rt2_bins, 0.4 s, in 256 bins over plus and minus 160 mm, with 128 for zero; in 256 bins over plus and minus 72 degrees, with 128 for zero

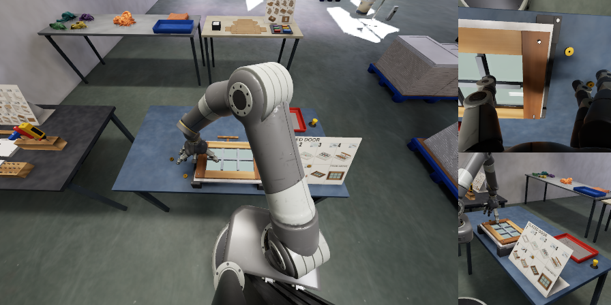R 406 414 935, 1 0 -100, -16 99 0, 152, tips 0 -91 177, 30 117 163, 0 89 178, -30 117 163. Base. Head 11 57. Camera 9 170 1680, 53 10 -84, 19 -98 0

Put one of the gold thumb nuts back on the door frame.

0 127 129 139 128 128 128 27 128 138 128 128 131 125 128 118 128 128 131 126 128 128 128 128 128
